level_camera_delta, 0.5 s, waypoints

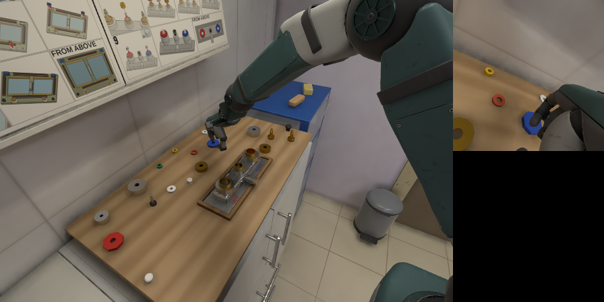R -42 449 621, -2 100 -2, -47 1 88, 21, tips 16 22 107, 17 72 108, 6 44 74. Base. Camera 553, -1 61 80, 100 2 0

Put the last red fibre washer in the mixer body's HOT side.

R428522521503486498501t501500500i500501500m500500500 B500500500
